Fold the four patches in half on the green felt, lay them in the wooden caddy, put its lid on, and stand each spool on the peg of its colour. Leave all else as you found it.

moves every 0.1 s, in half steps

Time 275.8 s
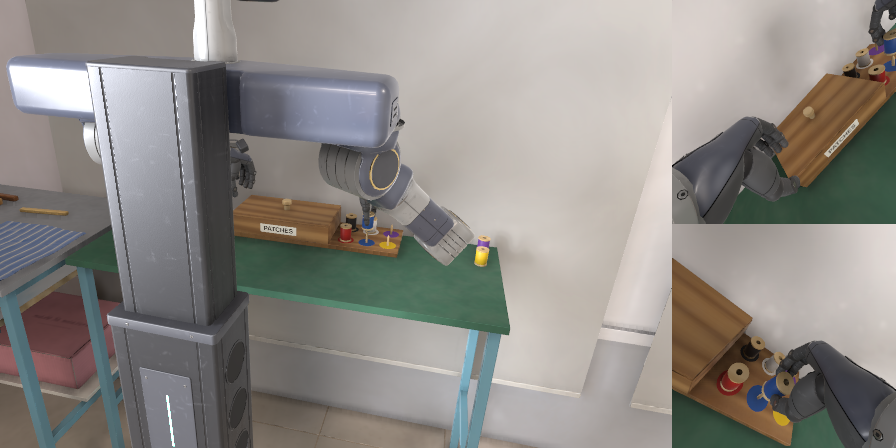C523 R525630575503599514523486596026t515524624i524566625m505566625r489543556l478542551e554596473 L435613579503599510453510412045t515484625i520423625m504424625r488423621l473421609e411616496

R496512498
R498506498
hold
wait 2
R500500498500500498500
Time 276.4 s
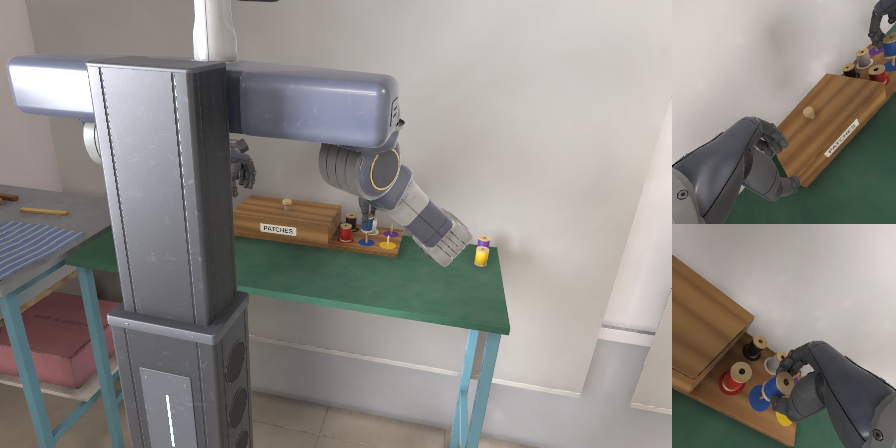C523 R525631575503599514523486596026t515524624i524566625m505566625r489543556l478542551e554597473 L435613579503599510453510412045t515484625i520423625m504424625r488423621l473421609e411616496

R500502496500500496500
R498502496
R498504498500500498500
R500508498
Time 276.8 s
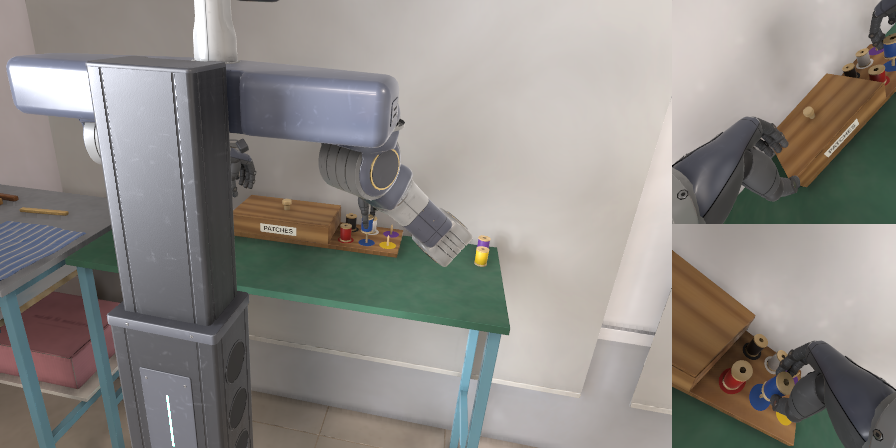C523 R525632575505599513523486596026t515524624i524566625m505566625r489543556l478542551e553597473 L435613579503599510453510412045t515484625i520423625m504424625r488423621l473421609e411616496

R500510498
R500512498
R500514498
R500514498
